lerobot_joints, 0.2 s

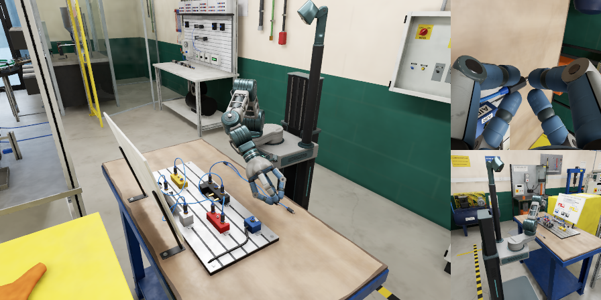R joints -14 -28 34 89 -41 16 16, 482 559 114, -8 77 -63, 64 53 57, 19, tips 0 -22 156, 17 0 155, 0 16 155, -20 0 156. Torso joints 537. Base. Camera 1052 1200 706, -45 -78 -43, -87 50 -1
{"j1.pos": -14.2, "j2.pos": -27.6, "j3.pos": 34.2, "j4.pos": 88.9, "j5.pos": -40.8, "j6.pos": 16.3, "j7.pos": 15.9, "grip.pos": 12, "thumb_x.pos": 0.0, "thumb_y.pos": -21.7, "thumb_z.pos": 155.9, "index_x.pos": 17.0, "index_y.pos": 0.0, "index_z.pos": 154.8, "middle_x.pos": 0.0, "middle_y.pos": 15.8, "middle_z.pos": 154.7, "ring_x.pos": -20.2, "ring_y.pos": 0.0, "ring_z.pos": 156.2, "t1.pos": 536.9, "forward.pos": 0.0, "left.pos": 0.0, "turn_left.pos": 0.0}

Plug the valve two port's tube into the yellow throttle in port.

{"j1.pos": -16.6, "j2.pos": -23.5, "j3.pos": 36.4, "j4.pos": 81.9, "j5.pos": -35.8, "j6.pos": 19.9, "j7.pos": 21.6, "grip.pos": 9, "thumb_x.pos": 0.0, "thumb_y.pos": -18.7, "thumb_z.pos": 155.7, "index_x.pos": 15.8, "index_y.pos": 0.0, "index_z.pos": 155.0, "middle_x.pos": 0.0, "middle_y.pos": 15.4, "middle_z.pos": 155.0, "ring_x.pos": -17.2, "ring_y.pos": 0.0, "ring_z.pos": 155.1, "t1.pos": 536.8, "forward.pos": 0.0, "left.pos": 0.0, "turn_left.pos": 0.0}
